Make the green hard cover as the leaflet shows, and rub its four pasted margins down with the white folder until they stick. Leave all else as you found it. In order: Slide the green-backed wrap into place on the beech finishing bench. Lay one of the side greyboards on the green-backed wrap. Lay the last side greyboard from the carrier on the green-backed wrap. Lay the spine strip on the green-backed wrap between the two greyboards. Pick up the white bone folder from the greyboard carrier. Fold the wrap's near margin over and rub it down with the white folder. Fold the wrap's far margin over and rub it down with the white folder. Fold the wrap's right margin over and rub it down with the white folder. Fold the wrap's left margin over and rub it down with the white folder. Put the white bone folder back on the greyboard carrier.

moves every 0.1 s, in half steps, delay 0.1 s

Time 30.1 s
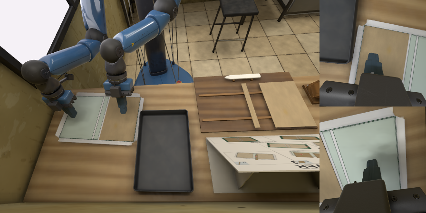C561 R397643321499598482400500507000e422613402 L455635319497587450400501508000e503593413

B526527502
B530530503
B531532502
B530531502
B528529502
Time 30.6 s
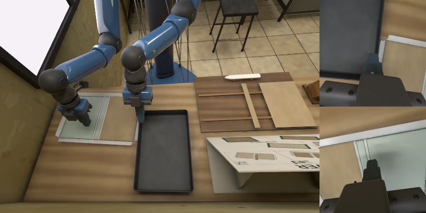C561 R418644309499598483400500507000e443613390 L476635307497587450400500507000e523593402

B524525502
B519520501
B513513501
hold
hold
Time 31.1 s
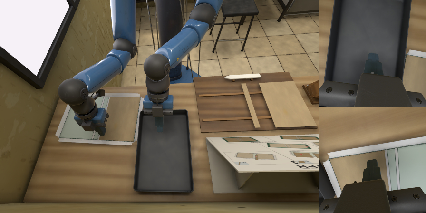C561 R433643301498599483400499506000e454613384 L490635299497587450400500506000e534593396

hold
hold
hold
hold
R533474503 L539500506502500501500
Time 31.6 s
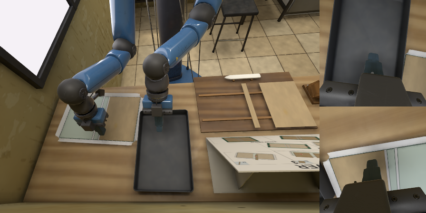C561 R432643302499598483400500506000e454613384 L490635300497587450400500506000e534593396

R563450510497500501500 L574500515
R587456516496498500500 L590502519503498499500
R599474519 L594502519503498499500
R603488518498498499500 L594504519504498500500
R602498516 L593504516
